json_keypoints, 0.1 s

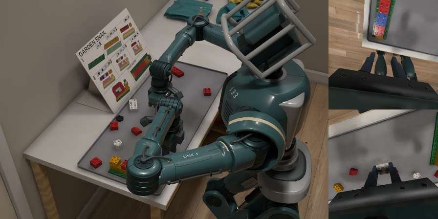R 393 -106 113, 0 -1 -100, 20 98 -1, 30. L 305 115 140, 1 2 -100, -19 -98 -2, 46. Base. Camera 73 1073 1188, 19 -73 -65, -97 -25 -1
{"right": {"points": [393.6, -104.9, 233.3, 388.0, -131.0, 113.6, 398.0, -81.7, 112.9]}, "left": {"points": [304.5, 113.3, 259.5, 299.0, 82.9, 139.0, 311.2, 147.5, 140.1]}, "base": [0.0, 0.0, 0.000]}

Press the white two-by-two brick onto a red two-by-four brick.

{"right": {"points": [407.0, -39.0, 235.3, 403.0, -59.2, 115.4, 410.8, -20.5, 115.1]}, "left": {"points": [304.5, 113.5, 259.4, 299.0, 83.0, 138.9, 311.2, 147.6, 139.9]}}
